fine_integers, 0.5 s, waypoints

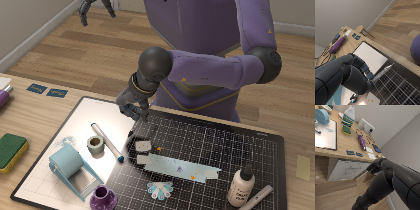R 458 13 900, 0 0 -100, 100 0 0, 83, tips 17 -11 104, 26 92 107, 7 92 107. L 505 410 810, -12 17 -98, -60 77 20, 1, tips 16 -20 107, 26 -37 99, 7 -37 99. Camera 697 884 1338, -34 -64 -69, -88 47 0
45821,1292,90008,-22224,-22204,44,8260,1666,-1082,10422,2632,9174,10657,718,9174,10657,50534,40975,80992,9975,-29047,-3048,122,1603,-2028,10713,2632,-3711,9857,718,-3710,9857

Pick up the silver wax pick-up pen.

45821,1299,89998,-22220,-22204,23,8260,1666,-1081,10422,2632,9174,10657,718,9174,10657,54795,36817,80799,5788,-31483,-1382,0,1762,-4284,10114,2632,-2665,8966,718,-2464,8866
